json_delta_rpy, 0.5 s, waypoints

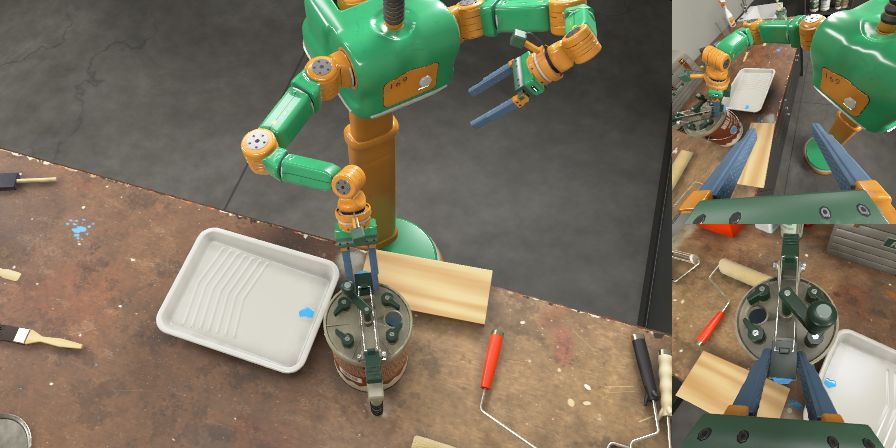R 473 -291 219, 53 -16 -83, -37 -93 -6, 37. L 316 45 421, -31 -68 -67, -87 48 -8, 80. Camera 1051 -520 1492, -49 16 -85, 42 90 -7

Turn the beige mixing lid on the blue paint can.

{"right": {"position": {"x": 14.9, "y": 31.8, "z": 0.0}, "rotation": {"roll": 1.5, "pitch": -0.8, "yaw": -20.7}, "grip": 0.34}, "left": {"position": {"x": -0.8, "y": 0.6, "z": -0.6}, "rotation": {"roll": -0.1, "pitch": 0.0, "yaw": 0.0}}}
